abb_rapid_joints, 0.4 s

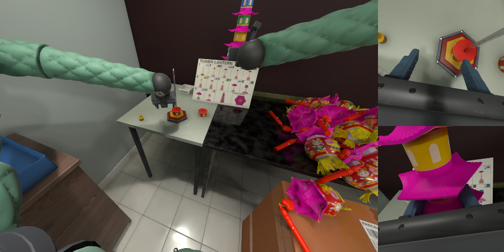R joints 134 37 -125 121 -153 64 108, 834 -107 362, 99 5 -14, 5 -100 0, 52. L joints 120 50 -121 126 63 -74 -83, 735 234 112, 56 17 -81, 28 -96 0, 78. Torso joints 466. Camera 145 13 475, 76 11 -64, 15 -99 0
T_ROB_R: MoveAbsJ [133.7,37.3,-124.8,120.7,-153.3,63.7,108.3], vmax, fine, tool0;
T_ROB_R: g_MoveTo 51.7;
T_ROB_L: MoveAbsJ [119.5,49.7,-121.0,125.7,63.1,-73.9,-83.4], vmax, fine, tool0;
T_ROB_L: g_MoveTo 78.2;
Set_torso [465.9];

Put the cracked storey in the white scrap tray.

T_ROB_R: MoveAbsJ [131.6,43.0,-122.9,121.1,-155.0,61.3,103.7], vmax, fine, tool0;
T_ROB_R: g_MoveTo 41.9;
T_ROB_L: MoveAbsJ [116.8,46.8,-120.9,126.1,54.0,-68.4,-84.7], vmax, fine, tool0;
